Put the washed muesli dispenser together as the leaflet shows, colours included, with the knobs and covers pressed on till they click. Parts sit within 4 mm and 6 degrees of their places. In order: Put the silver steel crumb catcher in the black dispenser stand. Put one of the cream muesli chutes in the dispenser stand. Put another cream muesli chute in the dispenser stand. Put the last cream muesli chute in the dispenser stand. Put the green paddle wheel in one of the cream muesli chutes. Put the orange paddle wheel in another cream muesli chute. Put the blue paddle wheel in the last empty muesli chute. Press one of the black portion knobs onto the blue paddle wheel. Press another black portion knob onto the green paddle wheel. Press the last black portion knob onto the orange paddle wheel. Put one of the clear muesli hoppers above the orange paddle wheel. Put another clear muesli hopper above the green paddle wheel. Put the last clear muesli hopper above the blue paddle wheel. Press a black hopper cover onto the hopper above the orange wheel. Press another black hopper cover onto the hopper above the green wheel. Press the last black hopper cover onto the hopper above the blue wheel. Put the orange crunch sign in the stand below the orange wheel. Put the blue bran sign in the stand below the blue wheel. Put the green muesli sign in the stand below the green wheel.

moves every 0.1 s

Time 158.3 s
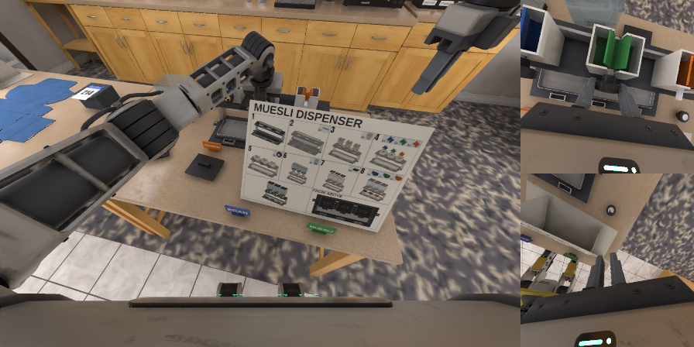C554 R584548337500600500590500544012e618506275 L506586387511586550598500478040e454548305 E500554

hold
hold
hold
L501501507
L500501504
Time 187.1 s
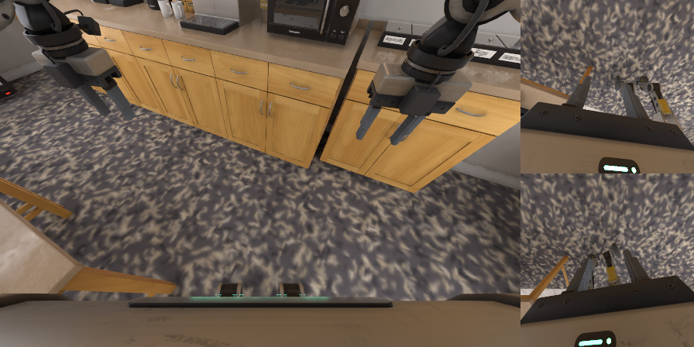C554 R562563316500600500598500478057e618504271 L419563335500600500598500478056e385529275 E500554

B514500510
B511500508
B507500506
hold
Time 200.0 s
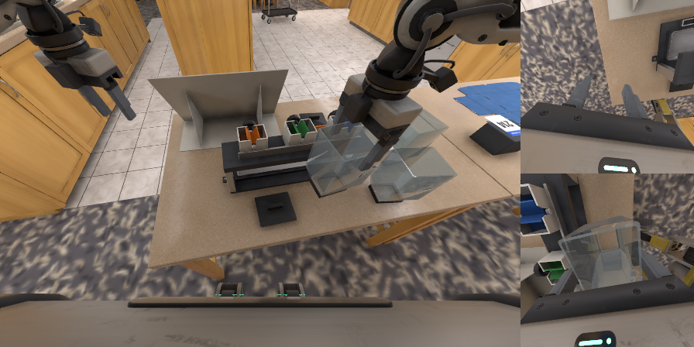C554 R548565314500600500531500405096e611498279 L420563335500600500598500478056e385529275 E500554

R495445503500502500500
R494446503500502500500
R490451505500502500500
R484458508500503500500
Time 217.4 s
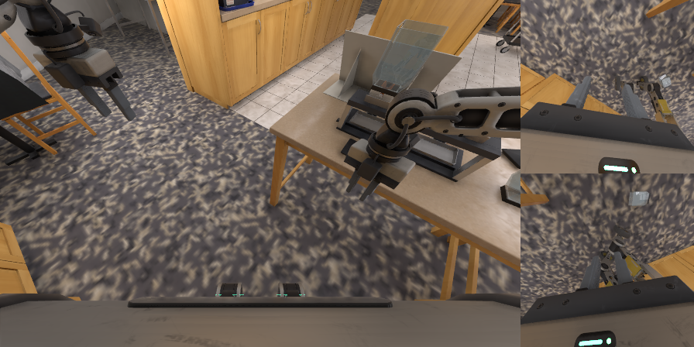C554 R563599303498598481567488427026e621520274 L419563335500600500598500478056e385529275 E500554

R500522489496487502500
R501522488496487502500
R502521488497487501500
R504520488497487501500
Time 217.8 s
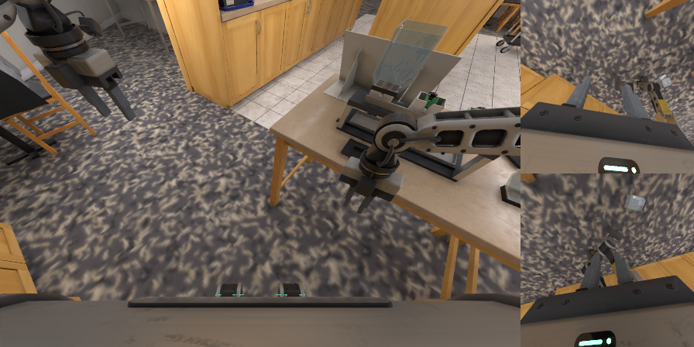C554 R564609298500597476581486442026e619524276 L419563335500600500598500478056e385529275 E500554

R505520487496487502500
R506520487496487502500
R506520487496487502500e500513499
R507519487496487501500e500515499
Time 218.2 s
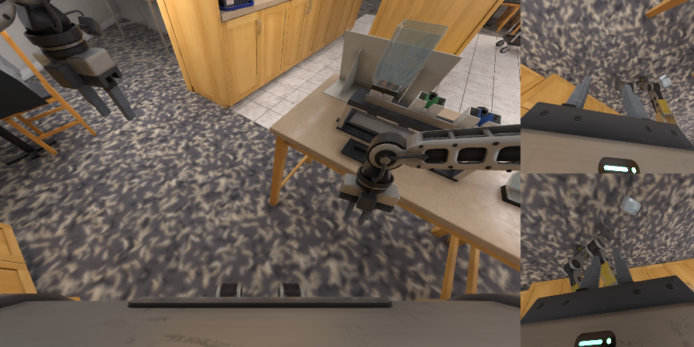C554 R567617292503595470591485460026e619528277 L419563335500600500598500479056e385529275 E500554

R509519486496487501500e499512500
R509518486496487502500
R510518486495488502500
R511517486495488501500e501512497
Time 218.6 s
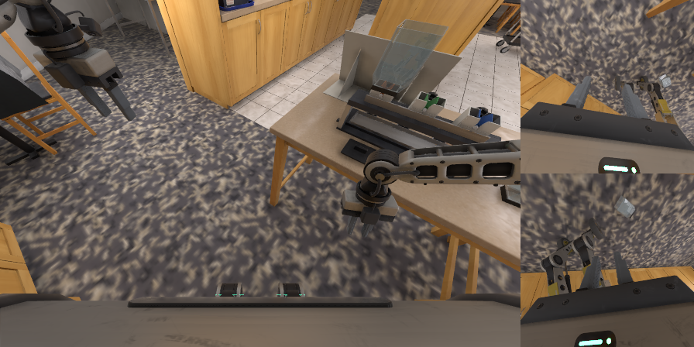C554 R571625286507593464597485479026e619532277 L419563335500600500598500478056e385529275 E500554

R511517485495487501500e501515496
R511516484495487502500e501509497
R512516485495487502500e501506498
R513515485495488502500e501509496
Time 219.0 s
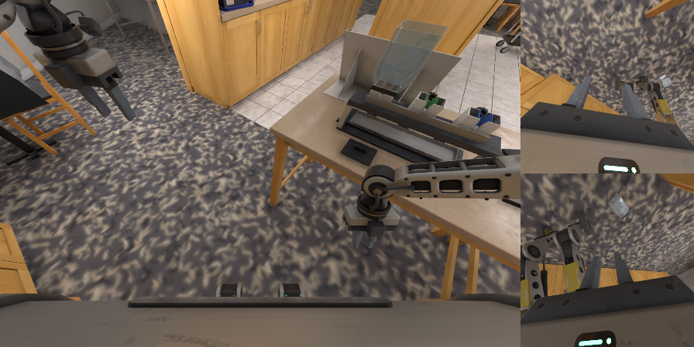C554 R576632279512590459599487500026e619537276 L419563335500600500598500478056e385529275 E500554

R514515484495488501500e503511493
R515514484495488501500e502510494
R515513484494487502500
R515512484494487502500e501509495
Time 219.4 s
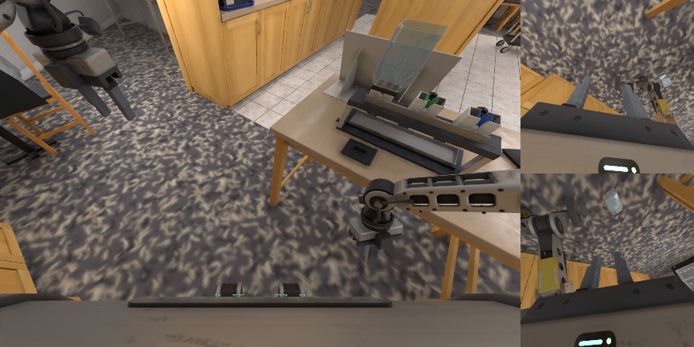C554 R582638273518587454598490519026e620541273 L419563335500600500598500478056e385529275 E500554

R515512483494488502500e502509493
R515512482494489502500e501509494
R516511483493488501500e501506496
R517510483493488501500e501508494
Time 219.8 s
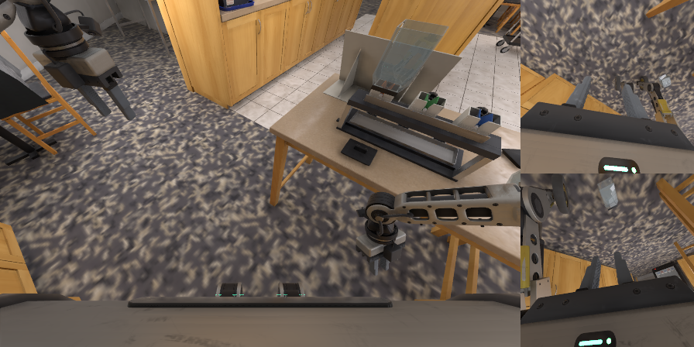C554 R589643265525583449593495537026e620545271 L419563335500600500598500478056e385529275 E500554

R516509483493489502500e503508491
R513507486494491502500
R510504490496493501500
R505502495
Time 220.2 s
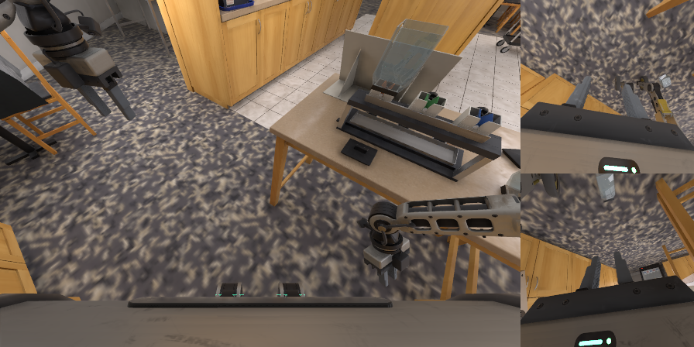C554 R594645260529579447588500548026e621547269 L419563335500600500598500478056e385529275 E500554

hold
R500500500500500500500
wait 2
R500502500 L500502500
R500505500e500505500 L500505500e500504500
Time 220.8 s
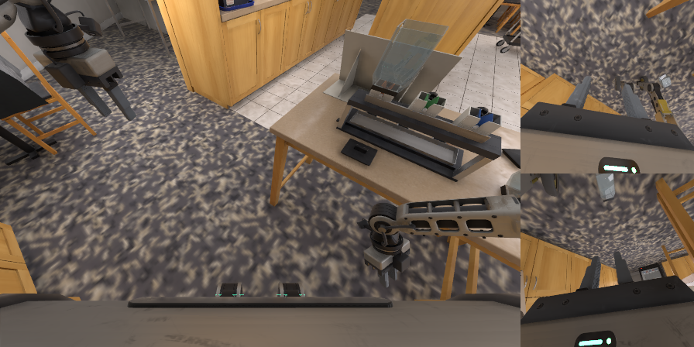C554 R595646260529579447588500548026e621547269 L419563335500600500598500478056e385529275 E500554

R500508500e500509499 L500508500e500509500
R500511500e501512499 L500511500e500512500
R500514500e500514500 L500514500e500514500
R500517500e500517500 L500517500e500518500
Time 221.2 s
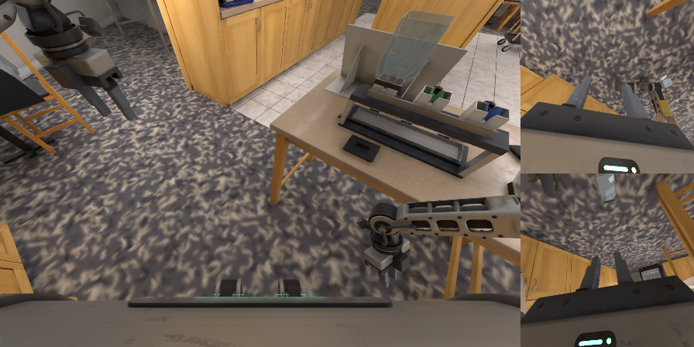C554 R595646260529579447588500548026e621547268 L419563335500600500598500479056e385528275 E500554

R500520500e500520500 L500520500e500520500
R500524500e499523501 L500524500e500522500
R500526500e498524502 L500526500e499523499
R500524500e499523501 L500524500e500522499
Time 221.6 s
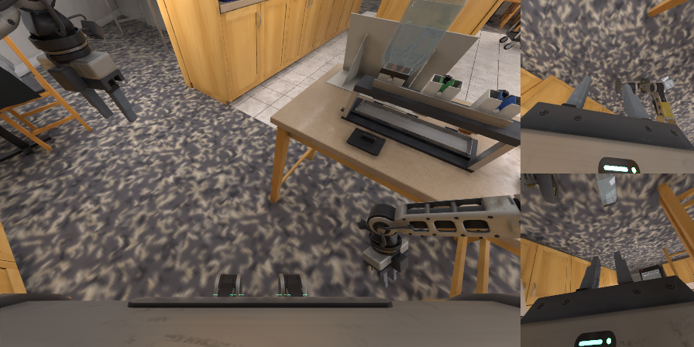C554 R595647260529579446588500548026e621547269 L419565335500600500598500478056e385528274 E500554

R500523500e499523500 L500524500e500522500
R500520501e500520500 L500520500e500520500
R500519501e500520500 L500519500e500520500
R500520500e501520500 L500519500e500520500
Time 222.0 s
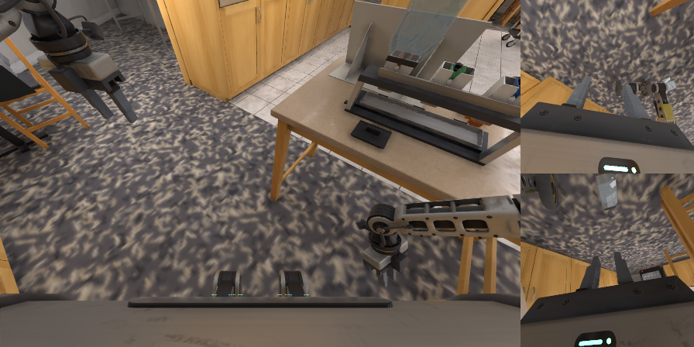C554 R595647260529579447588500548026e620547269 L419565335500600500598500478056e385528274 E500554

R500523500e500522500 L500522500e500522500
R500521500e500522500 L500521500e500522500
R500521500e500521499 L500521500e500522500
R500518500e500519499 L500519500e500519500
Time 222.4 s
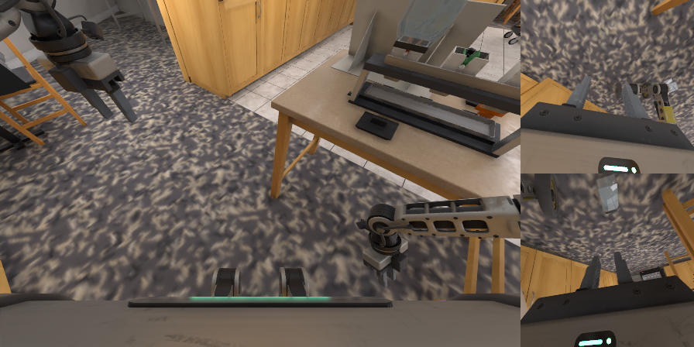C554 R595648260529579447588500548026e620548269 L419565335500600500598500479056e385529274 E500554

R500518500e500518500 L500519500e500517500
R500519500e500519500 L500519500e500518500
R500520500e500519500 L500519500e500519500
R500518500e500518500 L500517500e500519500
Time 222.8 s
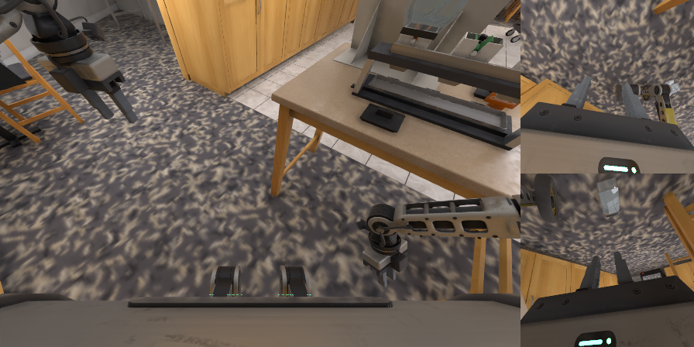C554 R595648260529579447588500548026e620548269 L419565335500600500598500479056e385529274 E500554

R500518499e500518500 L500518500e500518500
R500517500e501518500 L500518500e500518500
R500520500e500520500 L500520500e500520500
R500521500e500520500 L500520500e500521500
